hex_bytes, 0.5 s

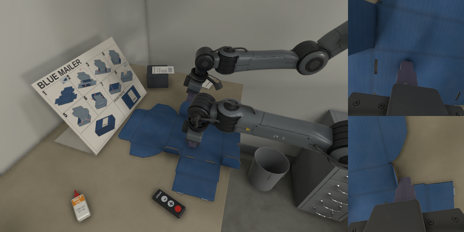R 76 520 693, -20 98 6, 27 0 96, 0. L 79 565 493, -5 98 19, 28 -17 94, 0. Base. Camera 582, 1 66 75, 100 -2 0

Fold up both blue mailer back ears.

7C65838DD800800800FFF800800800800800800FF7800800800
